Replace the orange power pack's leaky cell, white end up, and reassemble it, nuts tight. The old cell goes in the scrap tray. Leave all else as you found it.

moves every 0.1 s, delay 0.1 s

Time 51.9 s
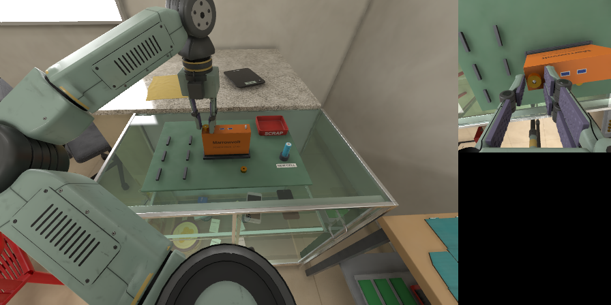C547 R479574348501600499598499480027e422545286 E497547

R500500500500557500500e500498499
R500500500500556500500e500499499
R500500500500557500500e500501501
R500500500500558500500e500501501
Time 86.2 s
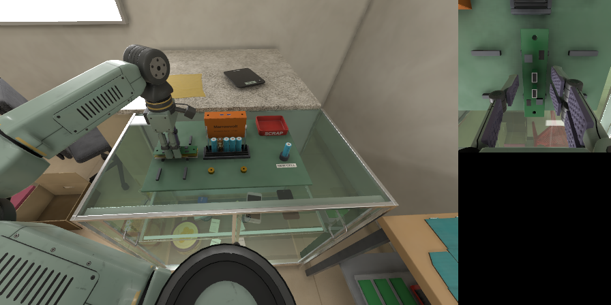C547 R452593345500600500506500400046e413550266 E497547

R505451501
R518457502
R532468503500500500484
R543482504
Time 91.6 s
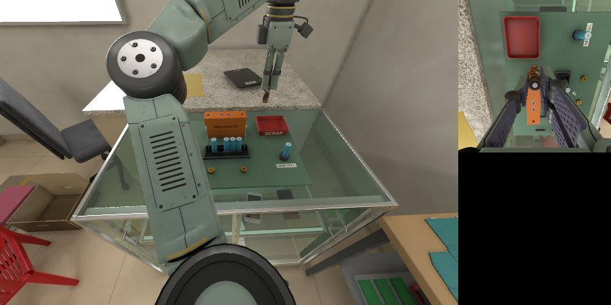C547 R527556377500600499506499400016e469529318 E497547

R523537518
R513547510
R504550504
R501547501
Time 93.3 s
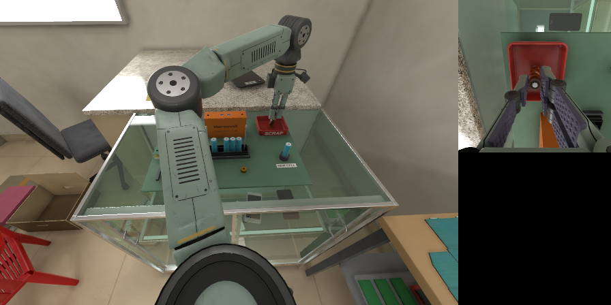C547 R537589385500600500506500400019e471544327 E497547

hold
hold
hold
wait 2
R500491500
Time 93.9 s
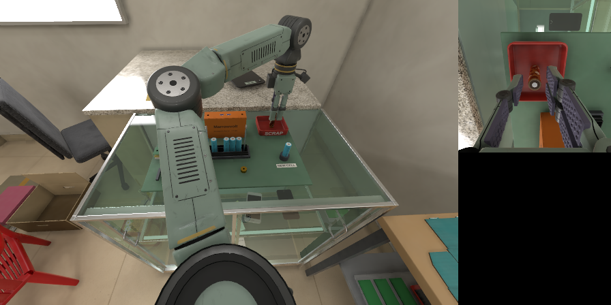C547 R537589385500600500506500400034e471544327 E497547

R500482497
R502479485
R503483472
R503489460
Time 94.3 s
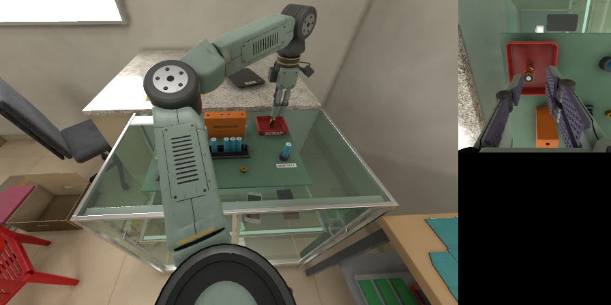C547 R538582381500600500506500400034e471541326 E497547

R504496453
R504500451499500500500e481503494
R504500452e483506496
R504500452
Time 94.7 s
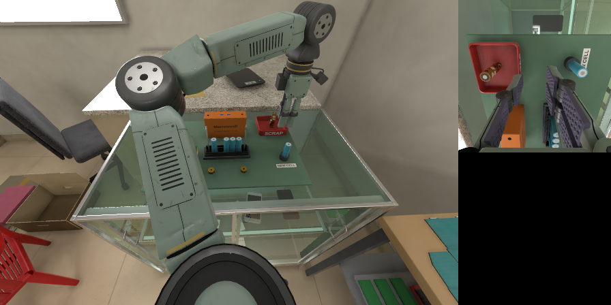C547 R540580362500600501506501400034e463538321 E497547

R504501455
R503502467
R502503480
R501502490
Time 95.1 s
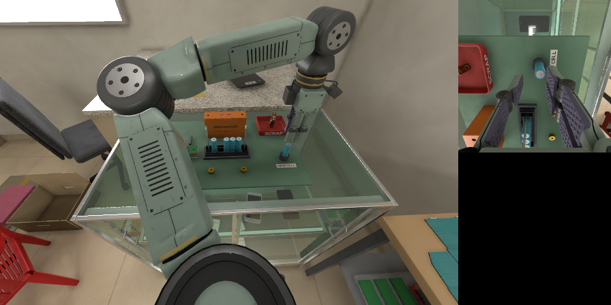C547 R541581346500600501506501400034e458538318 E497547

hold
hold
hold
R500510501
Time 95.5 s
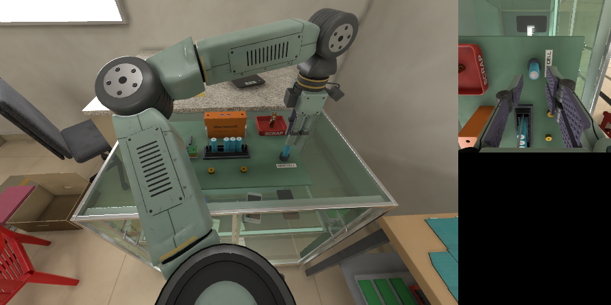C547 R542581344500600500506500400034e457537318 E497547

R499519501
R499522501
R500519501
R500511500
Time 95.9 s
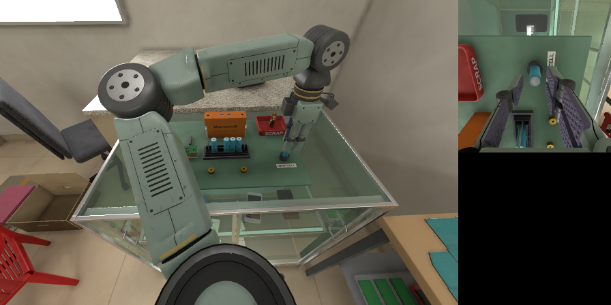C547 R541588345500600500506500400034e456540319 E497547

hold
hold
R500499500500500500480
hold
hold
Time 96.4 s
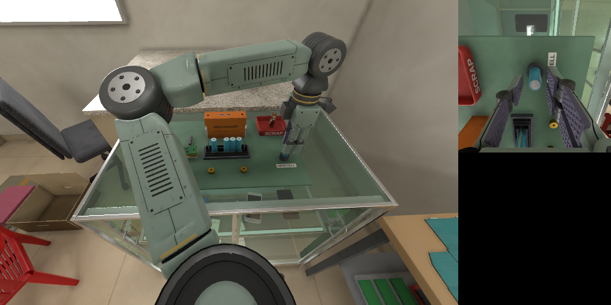C547 R541590345500600500506500400033e456541319 E497547

hold
hold
hold
hold
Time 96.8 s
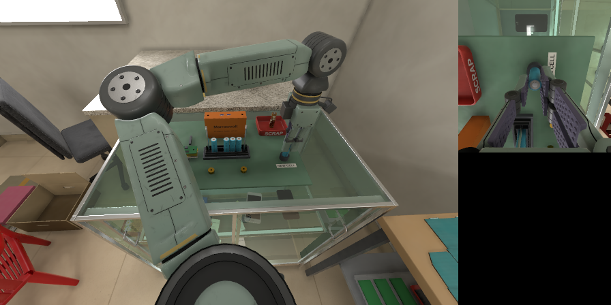C547 R541590345500600500506500400017e456541319 E497547

R500500500500500500496
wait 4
R500494500
R500487500
R500477500
R499470499
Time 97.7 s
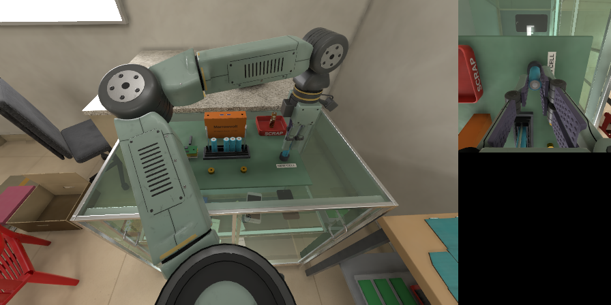C547 R541588345500600500506500400016e456540319 E497547

R491463499
R480462498
R466474496
R456488494501500500500
